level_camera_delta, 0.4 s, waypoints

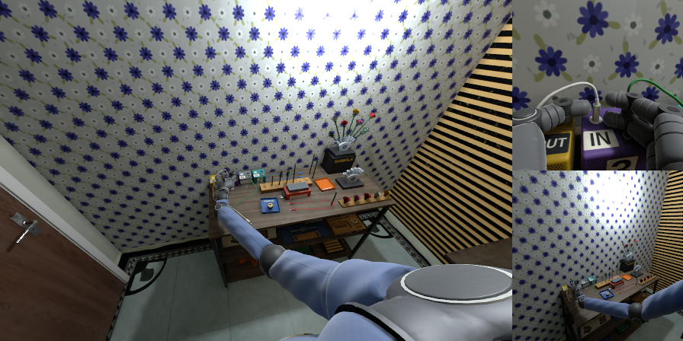R -212 799 969, -3 7 100, 100 0 3, 18, tips 0 -21 159, 15 19 160, -15 19 160. Base. Head -20 38. Camera 897, 0 62 78, 100 0 0

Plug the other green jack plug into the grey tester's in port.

R500482412461496531501t500500500i500500500m500500500 B500500500
